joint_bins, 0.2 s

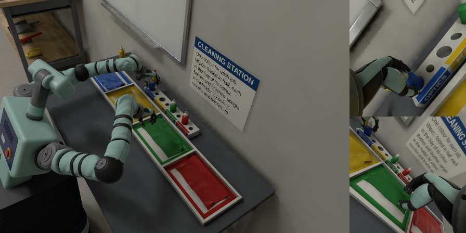R joints 157 95 -105 121 -119 86 -146, 568 -253 157, 7 0 -100, 100 -1 7, 27, tips 13 19 104, 18 59 105, 3 59 105. L joints 112 37 -54 53 81 -81 53, 813 83 66, 10 -1 -99, -98 18 -10, 47, tips 13 -9 105, 18 -69 105, 3 -69 105. Torso joints 42. Base. Camera 79 -1031 1066, 47 56 -68, 81 -59 7

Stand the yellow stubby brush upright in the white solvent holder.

128 128 128 128 128 128 128 85 128 128 128 128 128 128 128 128 128 134 126 130 122 133 122 125 150 128 128 128 128 128 128 128 128 128 128 128 128 128
